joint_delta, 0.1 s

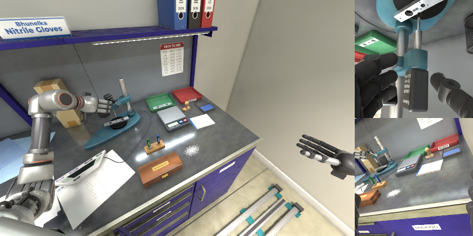R joints 9 31 26 81 -72 86 -145, 545 -421 196, 54 84 -7, 77 -52 -37, 126, tips 0 -75 145, 23 74 147, 0 74 147, -23 74 147. L joints 20 39 23 99 -133 83 75, 629 520 206, 76 -5 -64, 6 100 0, 39, tips 0 29 145, 23 -27 147, 0 -27 147, -23 -28 147. Torso joints 786. Base. Camera 133 16 624, 74 15 -65, 19 -98 0

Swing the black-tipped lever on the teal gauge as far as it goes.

R500500500499500500499500 L505500497497499501501501t500500500i500500500m500500500r500500500 B500500500
